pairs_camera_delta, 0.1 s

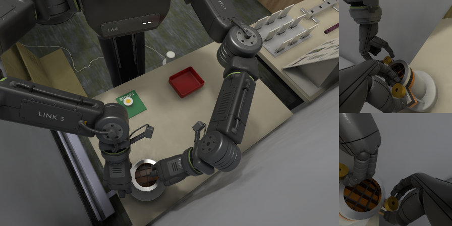R -118 181 517, -10 41 91, 8 91 -41, 30, tips 13 18 104, 20 61 105, 5 61 105, -8 34 55, -18 33 50. L -11 162 538, -11 41 90, 96 -20 20, 31, tips 12 -18 104, 20 -61 105, 6 -61 105, -8 -34 56, -18 -33 50. Base. Camera 722, 10 -42 -90

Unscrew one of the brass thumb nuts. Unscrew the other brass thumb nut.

R: position x=+0 y=+0 z=+0 rotation rx=+0.1 ry=-0.1 rz=-0.2 grip=-9 thumb thumb_x=+0 thumb_y=+5 thumb_z=+0 index index_x=+0 index_y=-5 index_z=+0 middle middle_x=+0 middle_y=-3 middle_z=+0 ring ring_x=+0 ring_y=+0 ring_z=+0 little little_x=+0 little_y=+0 little_z=+0 | L: position x=+0 y=+0 z=+0 rotation rx=+0.0 ry=+0.0 rz=-0.1 grip=-9 thumb thumb_x=+0 thumb_y=-3 thumb_z=+0 index index_x=+0 index_y=+6 index_z=+0 middle middle_x=+0 middle_y=+5 middle_z=+0 ring ring_x=+0 ring_y=+0 ring_z=+0 little little_x=+0 little_y=+0 little_z=-1 | base forward=+0 left=+0 turn_left=+0.0
